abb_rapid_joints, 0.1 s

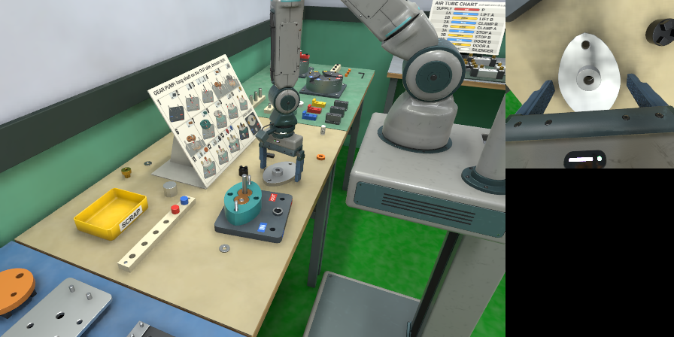R joints -3 44 -1 136 -33 -1 -41, 387 15 17, 0 0 -100, 97 -22 0, 109. Torso joints 614. Base. Camera 113 831 550, 35 -78 -52, -91 -40 0
MoveAbsJ [-3.5,44.2,-0.9,136.4,-33.1,-1.1,-41.2], vmax, fine, tool0;
g_MoveTo 109.5;
Set_torso [613.9];
Set_base [0.0,0.0,0.0];

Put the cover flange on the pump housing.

g_MoveTo 97.3;
Set_base [0.1,0.0,0.0];
